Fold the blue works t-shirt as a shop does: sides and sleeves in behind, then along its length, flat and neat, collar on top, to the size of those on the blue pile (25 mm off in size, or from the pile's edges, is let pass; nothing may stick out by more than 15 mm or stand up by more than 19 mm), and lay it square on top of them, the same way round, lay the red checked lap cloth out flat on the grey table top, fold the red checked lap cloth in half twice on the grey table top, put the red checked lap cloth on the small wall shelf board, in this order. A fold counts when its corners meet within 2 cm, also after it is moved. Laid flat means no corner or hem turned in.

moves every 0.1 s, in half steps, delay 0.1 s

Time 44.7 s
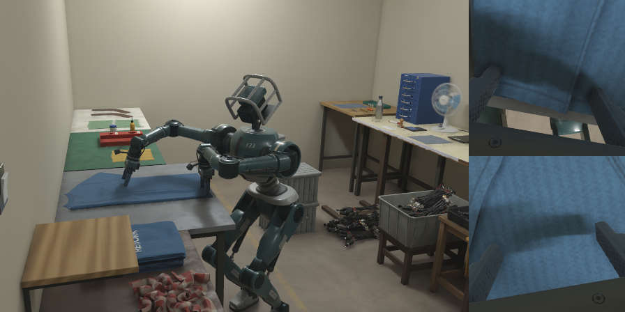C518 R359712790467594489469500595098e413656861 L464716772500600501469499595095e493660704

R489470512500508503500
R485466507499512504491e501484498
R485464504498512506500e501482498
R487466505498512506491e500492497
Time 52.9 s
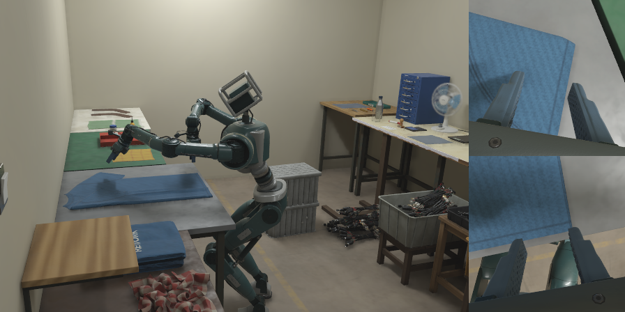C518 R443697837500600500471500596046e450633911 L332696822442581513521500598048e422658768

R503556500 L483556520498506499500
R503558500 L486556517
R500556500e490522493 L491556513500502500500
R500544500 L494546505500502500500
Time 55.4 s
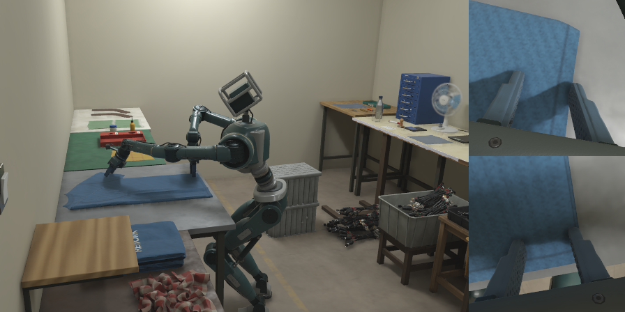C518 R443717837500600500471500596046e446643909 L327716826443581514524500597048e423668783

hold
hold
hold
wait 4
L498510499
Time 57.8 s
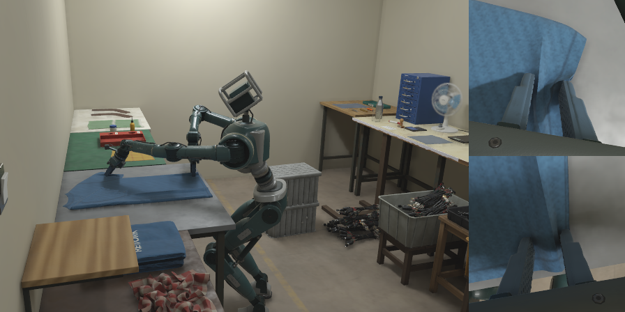C518 R443717837500600500471500596024e446643909 L326716826443581515524499597023e424668785

R500506500
hold
R500506500501500498494 L498512496498500499494
R501506498
L501512496
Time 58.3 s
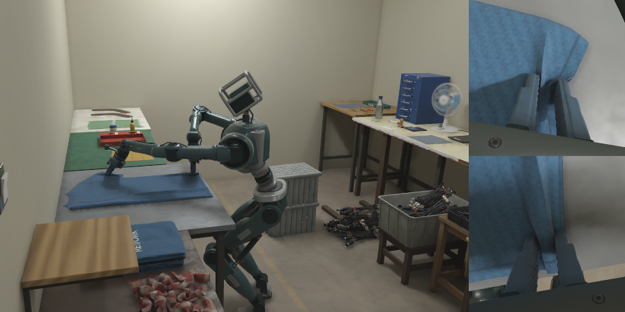C518 R443717836500600500471500596017e446643909 L326716826443581515525499597016e424668785

hold
R500508500500500500495 L498514496498500499494
R501506498
L501512496
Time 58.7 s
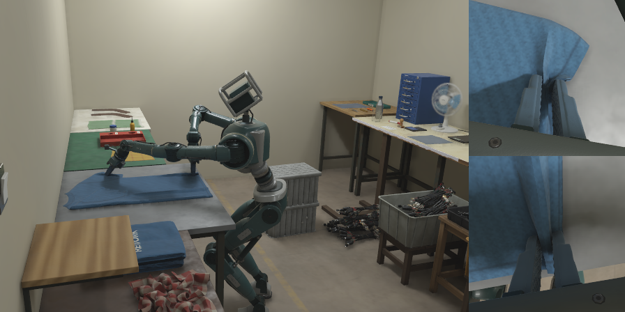C518 R443717836499600500471500596012e446643908 L325716826443581515525500597011e424668785

hold
R500508500501500498496 L501514496500498497497
R500506500 L501514496500498497497
R500506500
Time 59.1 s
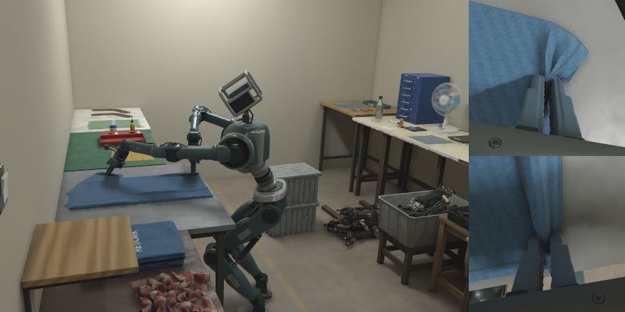C518 R443717836499600500471500596008e446643908 L325716826443581515525499597007e424668785

hold
L500514497497500498500
hold
L501512496
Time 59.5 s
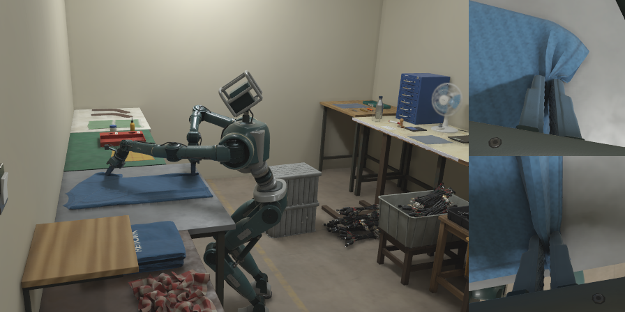C518 R443716836500600500471500596008e446643908 L325716826443581514525500597007e424668786

hold
hold
L500514497
hold
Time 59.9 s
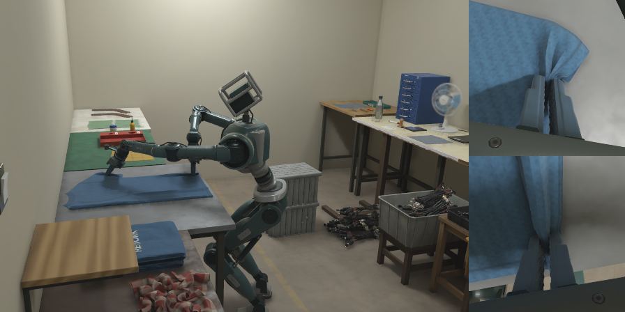C518 R443716836500600500471500596008e446643908 L325716826443581514525500597007e424668785

hold
R500508500 L501512496
hold
R500506500
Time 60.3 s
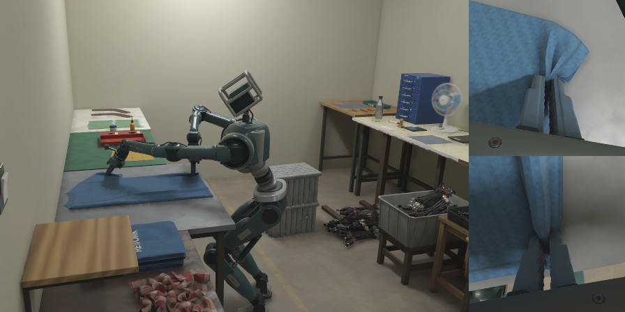C518 R443717836500600500471500596008e446643908 L325716826443581514525500597007e424668785

L500514497
hold
hold
hold
L501512496
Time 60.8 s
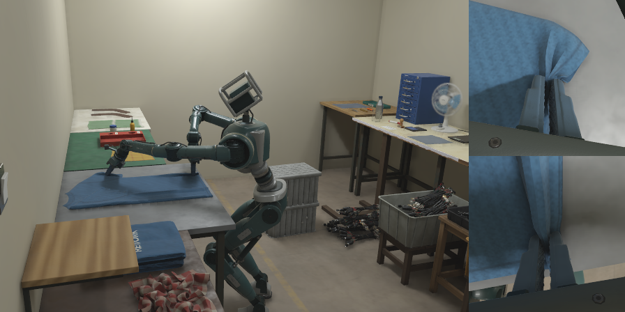C518 R443716836500600500471500596008e446643908 L325716826443581514525500597007e424668786

hold
L500514497
hold
hold
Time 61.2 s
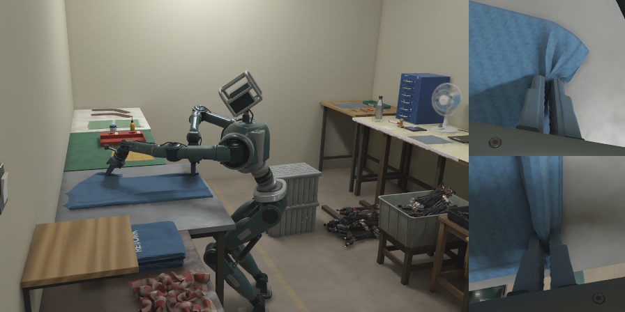C518 R443716836500600500471500596008e446643908 L325716826443581514525500597007e424668786

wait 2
L501512496
hold
L500514497
hold
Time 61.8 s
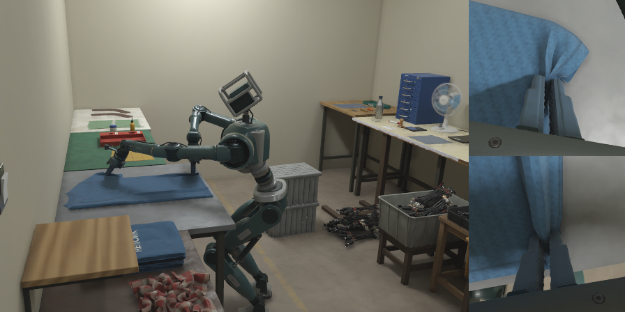C518 R443716836500600500471500596008e446643908 L325716826443581514525500597007e424668785

hold
hold
R500508500 L501512496
hold
R500506500 L500514497
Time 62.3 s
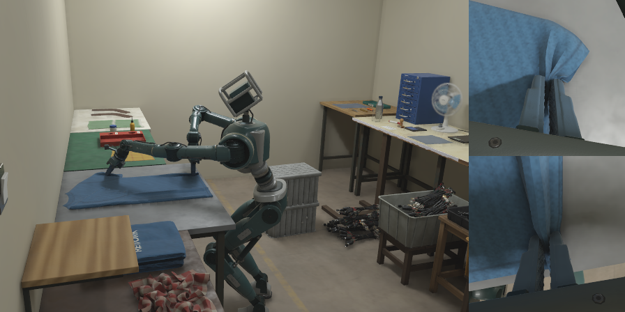C518 R443717836500600500471500596008e446643908 L325716826443581514525500597007e424668785

hold
hold
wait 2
L501512496
hold
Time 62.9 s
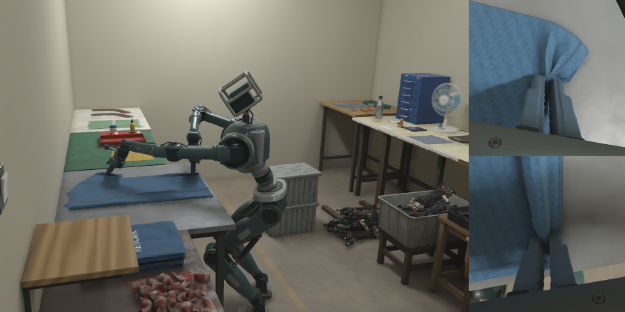C518 R443716836500600500471500596008e446643908 L325716826443581514525500597007e424668786

L500514497
hold
hold
hold
L501512496
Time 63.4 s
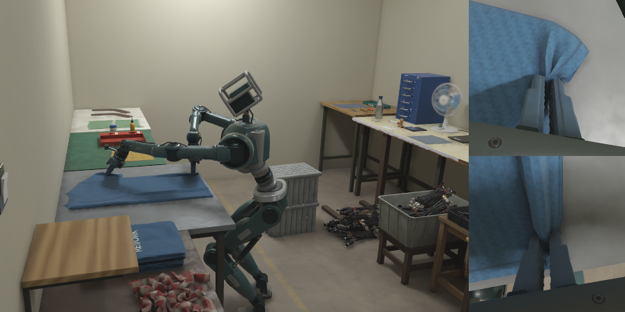C518 R443716836500600500471500596008e446643908 L325716826443581514525500597007e424668786

hold
R500508500 L500514497
hold
R500506500
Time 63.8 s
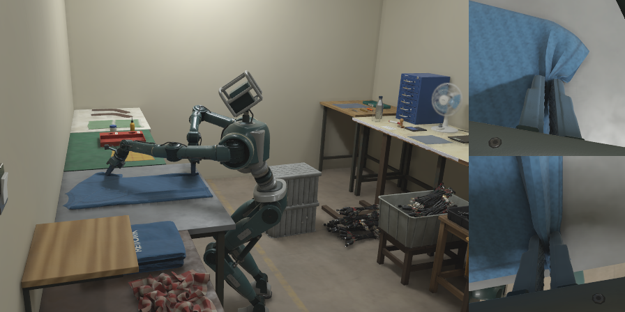C518 R443717836500600500471500596008e446643908 L325716826443581514525500597007e424668786

hold
hold
L501512496
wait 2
L500514497
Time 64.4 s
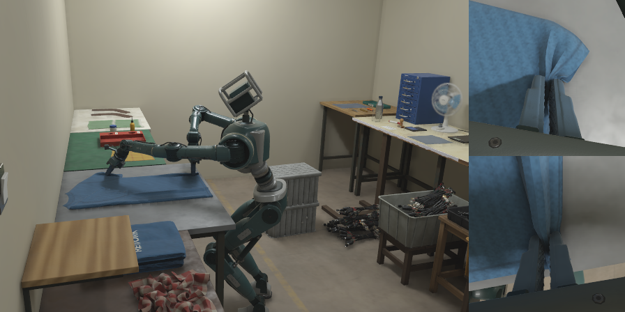C518 R443716836500600500471500596008e446643908 L325716826443581514525500597007e424668785

hold
hold
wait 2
R500502500 L501502496500496497500
R500494500 L503490492500492497500
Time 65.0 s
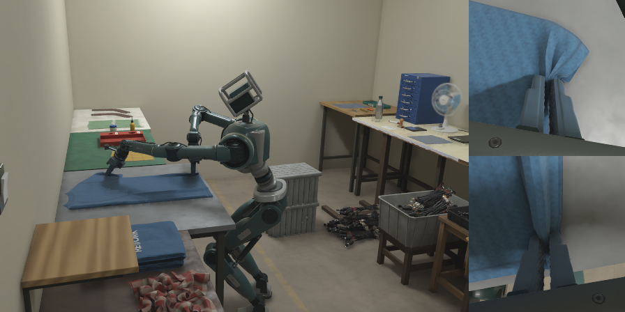C518 R443716836500600500471500596008e446643908 L325716826443581514524500597007e424668786

R502484497501502498500 L504470488500488497500
R502476494503502500495 L503450485498484499495
R503474490 L507446480498482499500
R504476488502500501500 L509452474501482498500
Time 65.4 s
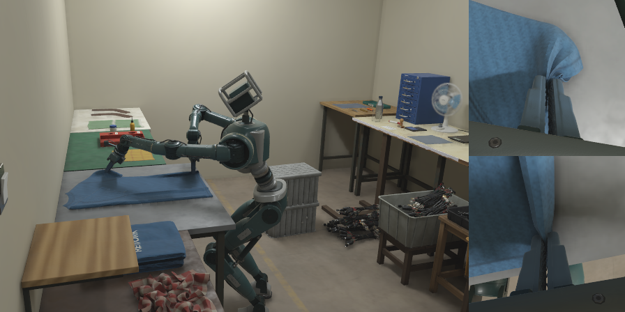C518 R444713835500600501472499596004e446642907 L326708823444582508515500599005e423665784

R505480486503500502500 L508456464501482498500
R506482482 L511458461500482500500
R507482480503500500500 L513462458498484499500
R507484480503500500500 L512468455498484499500
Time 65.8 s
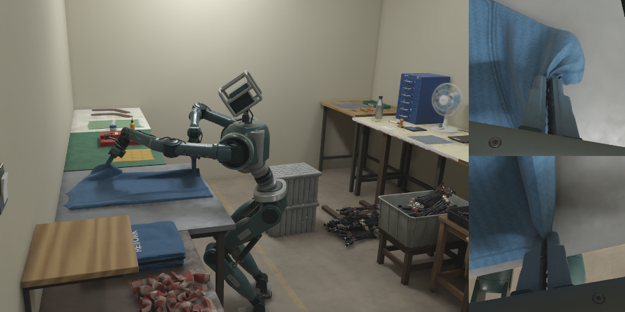C518 R445708831499600503472497596004e446639904 L329699816443583501501500600005e422660776

R506486477 L514470453501484498500
R506488477502500501500 L513476450501484498500e501480457
R506490477 L513478448500486500500
R507492476502500501500 L515482447500486500500
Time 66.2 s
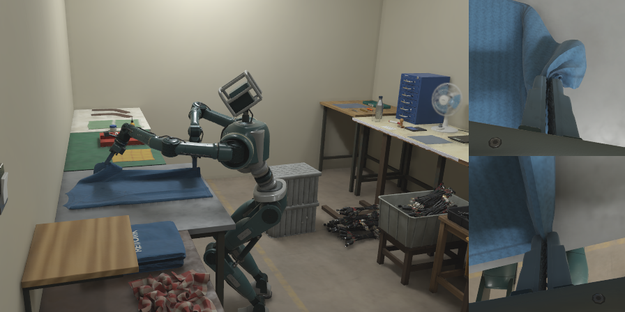C518 R446705826499600505472495596004e445636897 L332692804445583494489500599005e423655764

R509492474503500500500 L517486446500486497500
R507494476503500500500 L517488446500486497500
R507496476502500501500 L517490446501486498500
R507498476502500501500 L515494444501486498500
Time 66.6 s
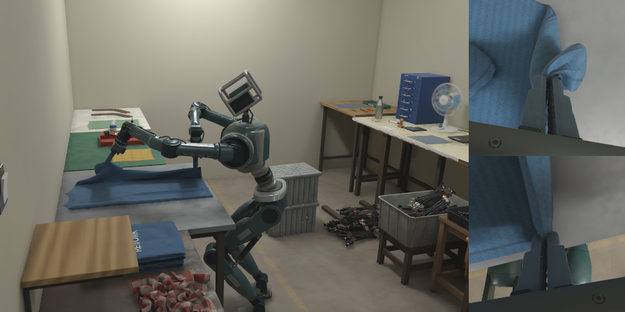C518 R448703821499600506472493596004e445635892 L335689793446584489480500598004e424655757

R509498474502500501500 L515498444500484500500
R509500474502500501500 L515502444500484500500
R507500476502500501500 L515506444500486497500
R507502476502500501500 L515508444500486497500
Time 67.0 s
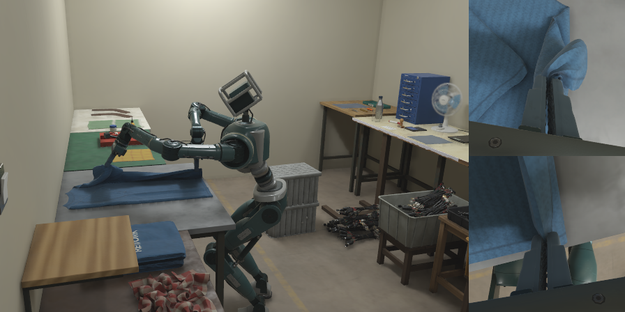C518 R449703815498600508472492596004e444635884 L339689780449584482468500595004e427655746

R509506474503500500500 L517512446501484498500e514500463
R507508476503500500500 L515516447501484498500
R507510476502500501500 L514520449500484500500
R506510477502500501500 L514526449500484500500
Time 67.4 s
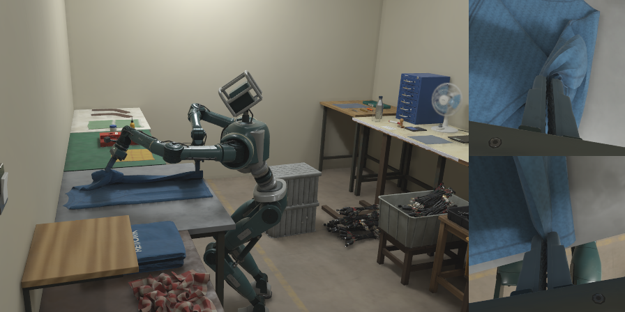C518 R451704811498600510472490595004e444635879 L342692769452585478458500591004e429656740

R506514477502500501500 L515530452501484498500
R507516480502500501500e505500469 L512534455501482498500
R506518482503500502500 L511540461501482498500
R503520485 L509544467501482498500
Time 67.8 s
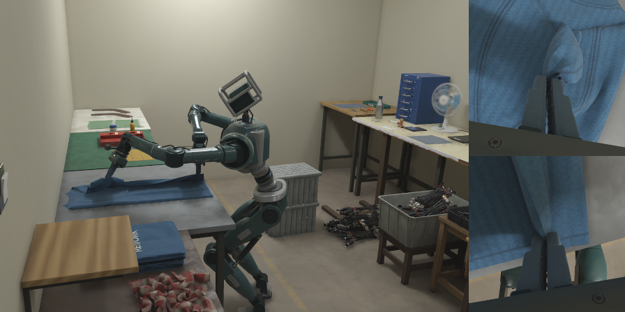C518 R452708806497599511472488595004e445636872 L345699759455585472447500585004e431659734

R504522488503500500500 L507550473500480500500
R503524492503500500500 L506550482500480500500e499514502
R502520494 L503542490501484498500
R502514497502500501500 L501528496501490498500
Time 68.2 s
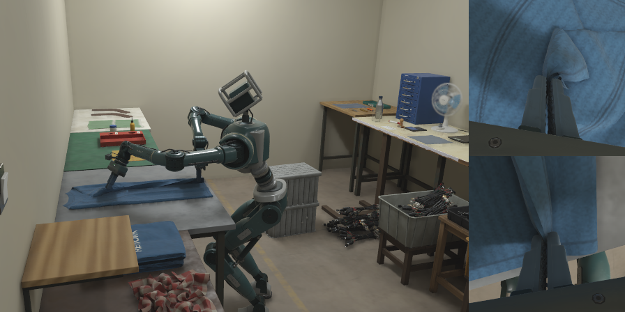C518 R453712803496599513472486595004e445638868 L347709754460585466435500576004e432663733

L501516498
hold
hold
hold
R500500497498498499510 L501498498499500502510
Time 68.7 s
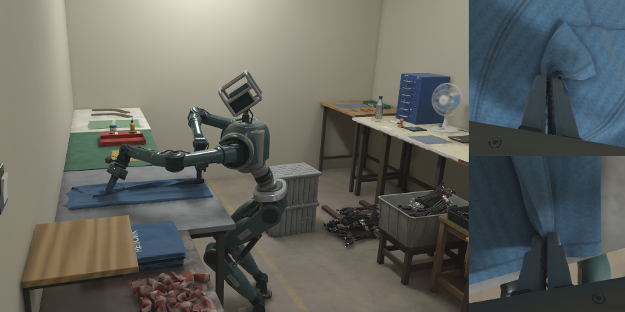C518 R453713803496599514472485595004e445638866 L347712753462586466433500574004e432664733

R501498496494498498518 L502496494499502502518
R503496492492498497500 L504494491500504500500
R504494488490498497514 L505492489501506498518
R505494486490498497500 L506492487502508497500
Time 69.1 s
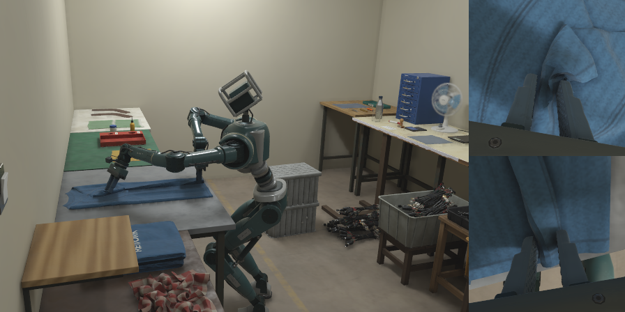C518 R453713802497599510471490595026e445639868 L348711752461585466435500576026e432664732

R504492488492498497500 L505490489503510495500
R502480497492498497500 L500476497505514493500
R499470504491498496495 L491460506505518493493
R498474513492500497500 L483464520505518493500
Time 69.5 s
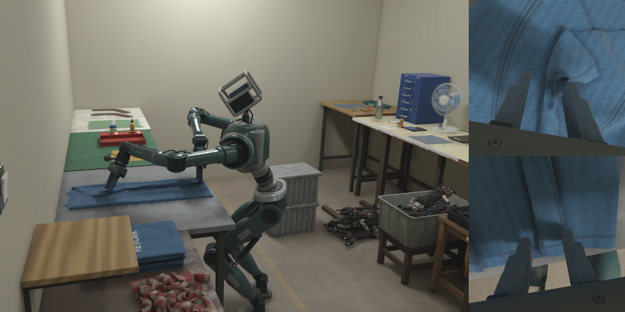C518 R454710800499600503469497595031e444639870 L348707750461588472442500581034e434663729

R494486518496500499495 L476482530503518492493
R494496523497500500500 L471496538503518492500
R494500525498500499495 L468502541503516492495
R493502527498500499500 L468506546503516492500
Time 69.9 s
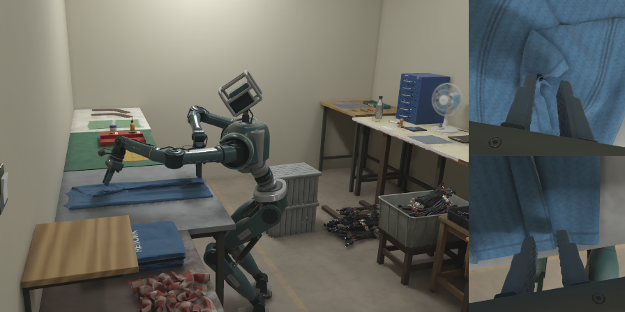C518 R453707805500600499469501595019e444638877 L343703757463591480454500589019e431661735

R493504527498500499496 L467508543503518492495
R494512525 L473516537502516494500
R496520519 L479526529500514493500
R498522513 L486528520499510494500
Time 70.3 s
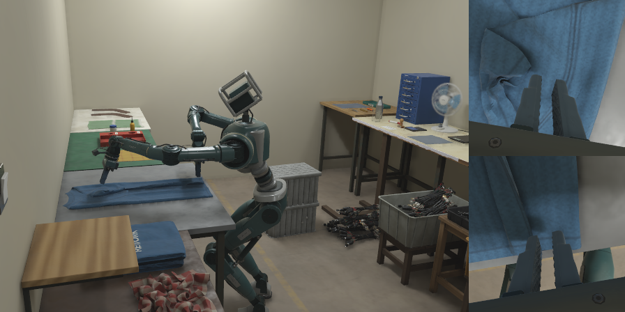C518 R452709810501600498469502595013e443639883 L336706766466593486465501594013e426661748

R499516509 L492524511500506497500
R499508504 L497512505
L499504502500502500500
R500502500
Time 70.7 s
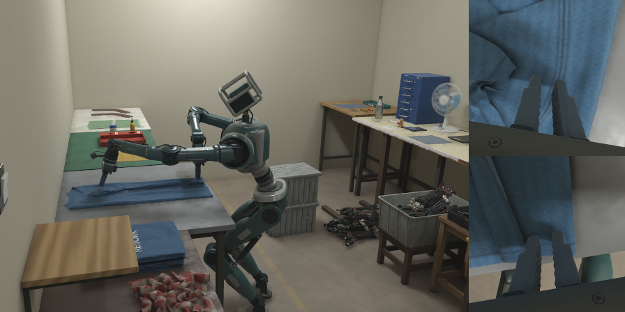C518 R452712812501600498469502595013e443641885 L335710768468594488469502595013e424663754

hold
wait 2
R500506500 L498504499
R500512500 L498510499
R501514498 L497514500
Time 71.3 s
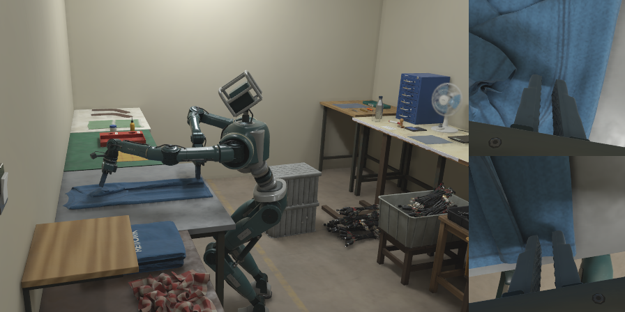C518 R452712812501600498469502595013e442641885 L334710768467594488469502595013e424663754

R501512498497500500500 L497512500
R500508500 L500508500501500498500
hold
R500500500
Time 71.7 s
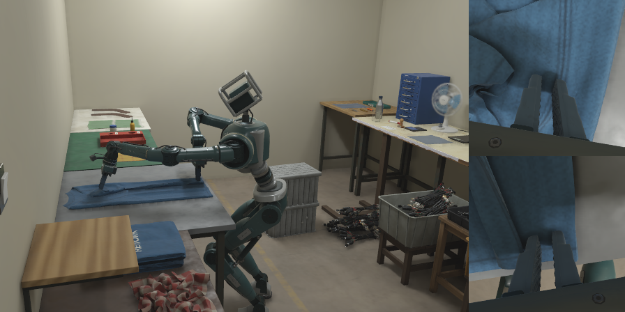C518 R452715812501600497469503595013e442642885 L334713768468594488469502595013e424664755

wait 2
L499500502
R500502500 L497502500
hold
R500502500 L500504500
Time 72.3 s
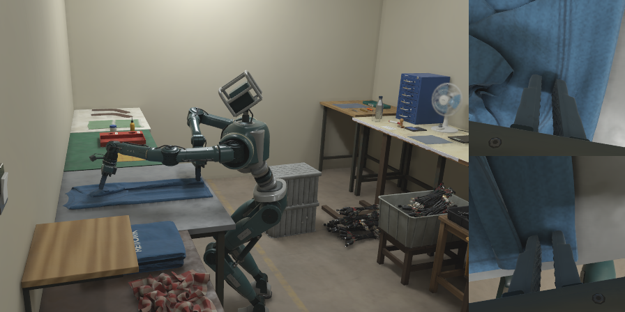C518 R452715812501600497469503595013e442642885 L334713768468594488469502595013e424664756

R500502500 L500504500
R500504500 L498504499
hold
R500502500500500500506 L498502499500500500506
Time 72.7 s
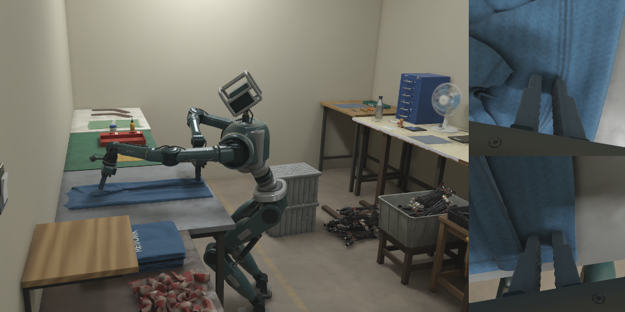C518 R452715812501600497469503595013e442643885 L334714768468594488469502595013e424664756

R502502497 L501502496
R502502494500500500507 L502504494500500500509
R502500494 L500504493
R502500494500500500506 L500504493500500500506
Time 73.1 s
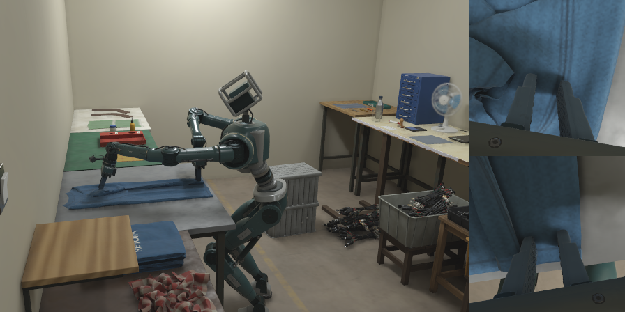C518 R452716811500600497469503595025e442643884 L334714767468594488469502595025e424665755

R502500494 L502502494
R502502494500500500505 L502502494500500500506
R502502494 L500504493
R502502494500500500506 L501504491498500499506
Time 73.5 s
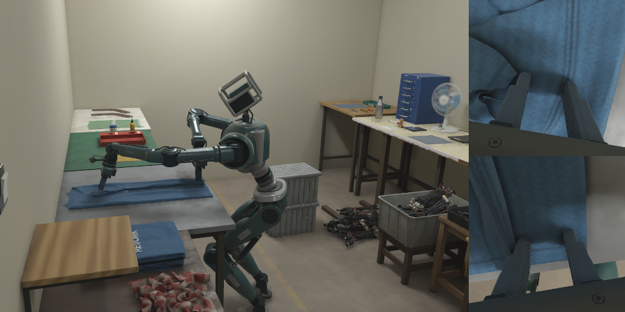C518 R452716810500600497469503595036e442643883 L334715766468594488469502595037e424665754

R502500494 L501504491
R502502494500500500507 L500504493500500500507
R502502494 L501504491
R500502493500500500505 L503504492500500500506
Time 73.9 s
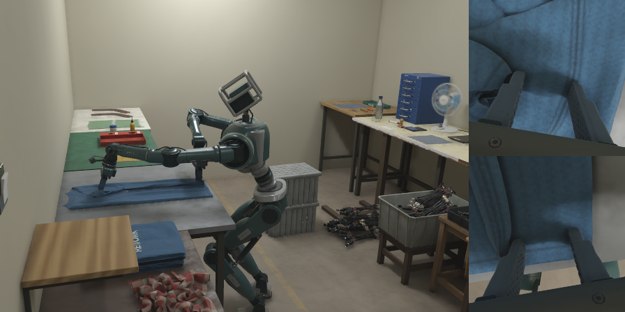C518 R453716808500600497469503595048e442643881 L334715764468594488469502595050e424665753

R501502491 L503504492
R502502494500500500506 L502504494500500500506
R502502494 L503504492
R502502494500500500506 L502504494500500500506
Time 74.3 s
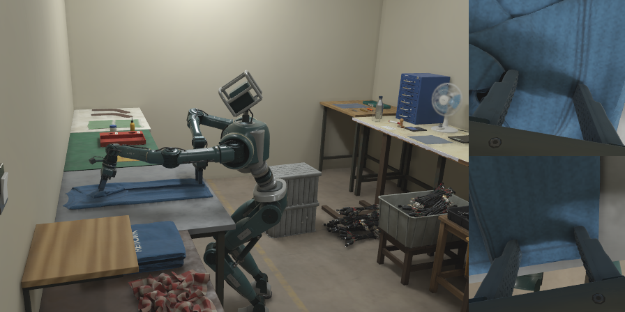C518 R453716807500600498469502595059e442643880 L335715763468594488469502595061e425665751

R503502492 L502504494
R502502494500500500506 L502504494498500499506
R502500494 L501504491
R502502494498500499507 L502504494500500500507
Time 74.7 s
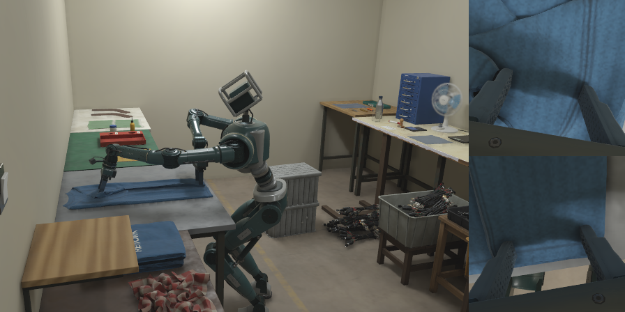C518 R454716805500600498469502595070e442643878 L335715761468594488469502595073e425665749

R503502492 L503504492
R503502492500500500506 L502504494500500500506
R501502491 L502506494
R500500493500500500506 L502504494500500497506
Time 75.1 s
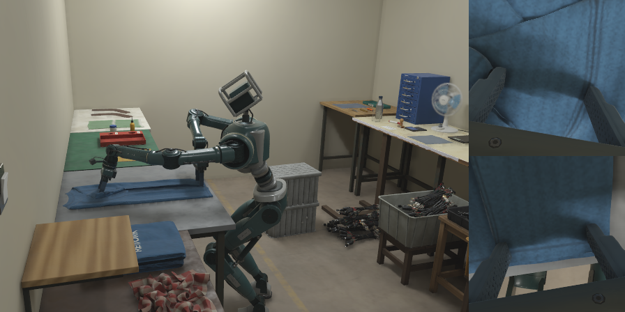C518 R454716804500600498469502595082e442643877 L336715760467594488469502595085e426666748

R502502494 L501504491
R502502494500500500506 L502504494498500499506
R502502494 L503504492
R502502494498500499506 L503506492500500500507
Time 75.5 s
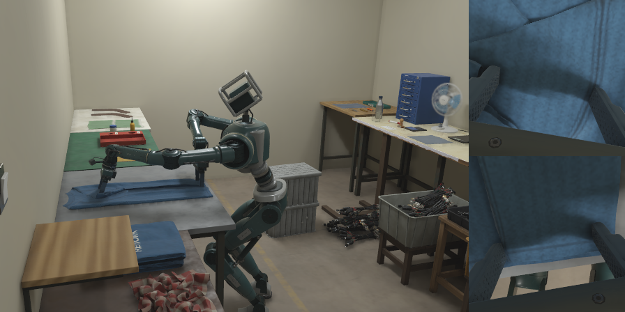C518 R455716803500600498469502595094e442643875 L336715758468594488469502595097e426666747

R502502494 L501504491
R500502493500500500506 L502504494498500499506
R501502491 L502504494498500499500
R502502494 L502504494
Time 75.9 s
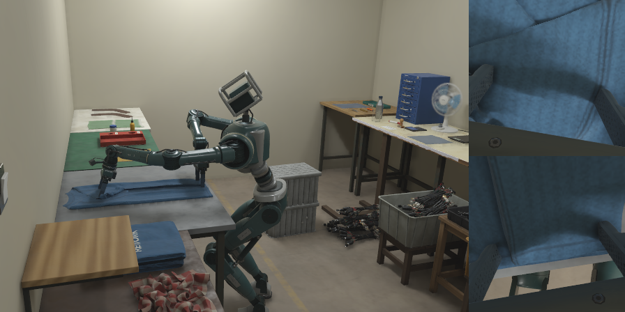C518 R455716801500600498469502595105e442643874 L337715757468594488469502595110e426666745

R501500496498500499500
hold
R501502498
hold
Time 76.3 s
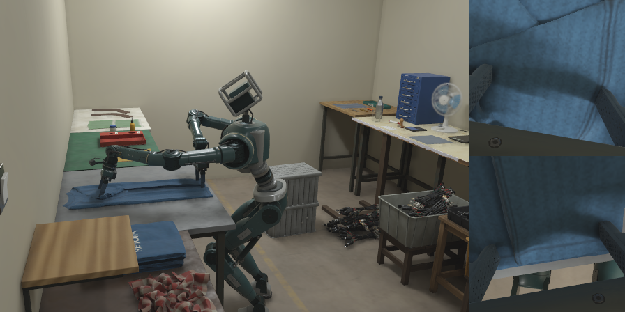C518 R455716801500600498469502595105e443643873 L337715756468594488469501595110e427666745

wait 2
L501500496
L503496490500500500500
L506496477
L509498470
L510500468
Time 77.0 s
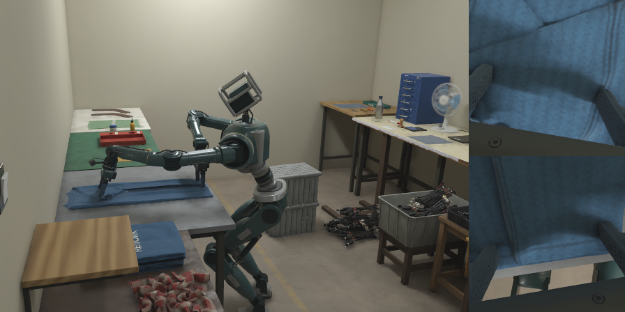C518 R455716801500600498469502595105e443643873 L338714754468594488469501595110e428666742

L510500468
L514500470
L518500478502500501500
L523502495
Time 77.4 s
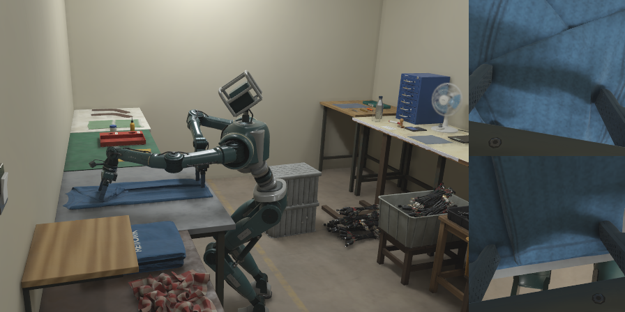C518 R455716801500600498469502595105e443643873 L340714747468594488469501595110e430666736

L527502510
L528502520
L528500522
L526500526
